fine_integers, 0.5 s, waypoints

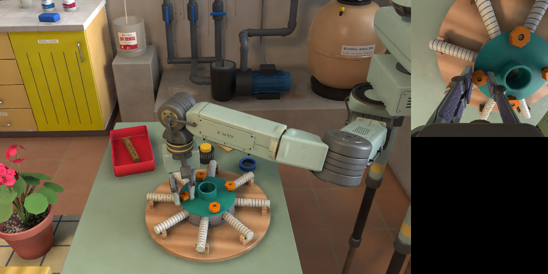R 732 179 87, 0 0 -100, -97 -25 0, 26. Base. Camera 626 929 775, 5 -83 -56, -100 -4 -2
73204,17854,8716,-24845,19176,43,2601,0,0,0

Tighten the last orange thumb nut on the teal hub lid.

73200,17845,8720,-10275,29732,43,1653,-6,-2,0
